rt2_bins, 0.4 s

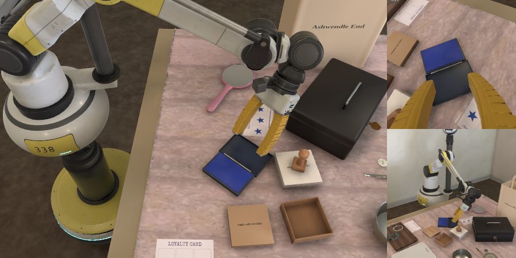R 327 566 49, 26 -43 -87, -86 -52 0, 66. Camera 789 372 739, -60 7 -79, 14 99 -2

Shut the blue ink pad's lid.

0 130 127 110 128 128 128 103
